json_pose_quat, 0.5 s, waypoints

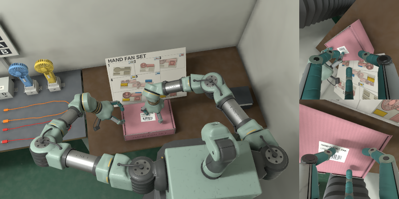R 453 119 901, -2 -8 -100, -18 -98 9, 75, tips 0 -46 147, 39 23 147, -39 23 146. L 422 305 981, 4 -58 -82, 2 82 -58, 53, tips 0 34 146, 30 -17 147, -30 -17 146. Base. Camera -180 218 2299, 46 -5 -89, -10 -99 0
{"right": {"position": [0.453, 0.119, 0.901], "rotation": [0.043, 0.995, -0.093, -0.005], "gripper": 0.075, "thumb": [0.000, -0.046, 0.147], "index": [0.039, 0.023, 0.147], "middle": [-0.039, 0.023, 0.146]}, "left": {"position": [0.422, 0.305, 0.981], "rotation": [0.021, 0.005, 0.953, -0.302], "gripper": 0.053, "thumb": [0.000, 0.034, 0.146], "index": [0.030, -0.017, 0.147], "middle": [-0.030, -0.017, 0.146]}, "base": [0.000, 0.000, 0.000]}

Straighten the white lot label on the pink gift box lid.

{"right": {"position": [0.451, 0.128, 0.899], "rotation": [0.044, 0.995, -0.092, -0.004], "gripper": 0.074, "thumb": [0.000, -0.045, 0.147], "middle": [-0.039, 0.023, 0.147]}, "left": {"position": [0.420, 0.305, 0.981], "thumb": [0.000, 0.034, 0.147], "index": [0.029, -0.017, 0.146], "middle": [-0.030, -0.018, 0.147]}}
